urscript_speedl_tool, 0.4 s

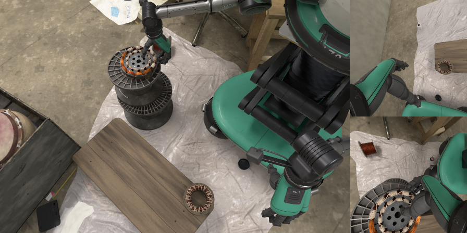R -106 817 664, -48 86 -15, 82 51 27, 60, tips 15 9 125, 21 84 126, 4 84 125, -12 85 122, -27 87 109. L 224 654 103, 4 94 33, 13 -33 94, 96, tips 15 12 123, 21 -106 124, 4 -106 125, -13 -107 122, -28 -104 102. Camera 1181, -1 90 43, 100 2 0

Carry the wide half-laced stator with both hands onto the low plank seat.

speedl(in_tool([-0.001, 0.003, 0.005, 0.07, 0.00, 0.00]), a=5) # right
rq_move(126) # right
set_thumb([0.000, 0.014, 0.001]) # right
set_index([0.000, -0.016, 0.000]) # right
set_middle([0.000, -0.017, -0.001]) # right
set_ring([0.000, -0.017, 0.000]) # right
set_little([0.002, -0.020, 0.000]) # right
speedl(in_tool([0.000, 0.000, 0.000, 0.00, 0.00, 0.00]), a=5) # left
rq_move(0) # left
set_thumb([0.000, 0.000, 0.000]) # left
set_index([0.000, 0.000, 0.000]) # left
set_middle([0.000, 0.000, 0.000]) # left
set_ring([0.000, 0.000, 0.000]) # left
set_little([0.000, 0.000, 0.000]) # left
